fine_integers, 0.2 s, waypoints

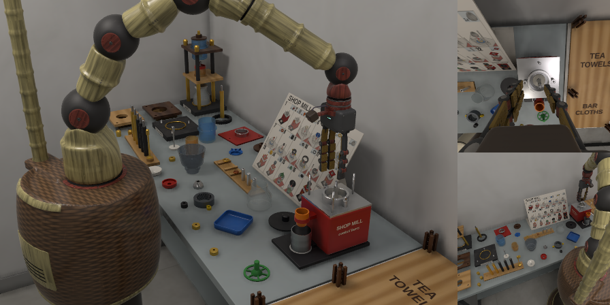R 460 -522 230, 0 -1 -100, -35 -94 1, 49. Camera -686 -1222 907, 65 62 -43, 69 -73 -2
46045,-52196,22972,30865,-5522,-40,4943

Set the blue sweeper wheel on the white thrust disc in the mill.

47790,-48074,24898,31003,-5238,-96,6680
